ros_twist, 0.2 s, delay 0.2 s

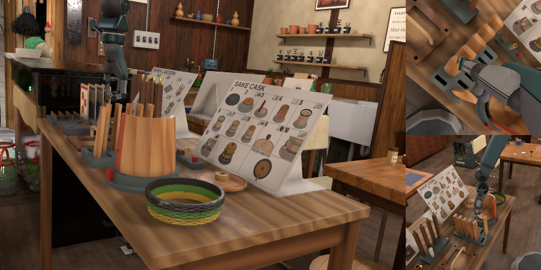R 339 355 210, -58 -18 -80, 76 24 -60, 0, tips 73 81 87, 23 70 99, 5 72 105. Base. Camera 360 -691 323, 26 94 -20, 96 -25 9

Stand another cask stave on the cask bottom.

twist: {linear: {x: 0.000, y: 0.000, z: 0.000}, angular: {x: 0.00, y: 0.00, z: 0.00}}
gripper: {position: 0.028}
thumb: {thumb_x: -0.013, thumb_y: -0.098, thumb_z: 0.028}
index: {index_x: 0.000, index_y: 0.000, index_z: 0.000}
middle: {middle_x: 0.000, middle_y: 0.000, middle_z: 0.000}
cmd_vel: {linear: {x: 0.000, y: 0.000}, angular: {z: 0.00}}
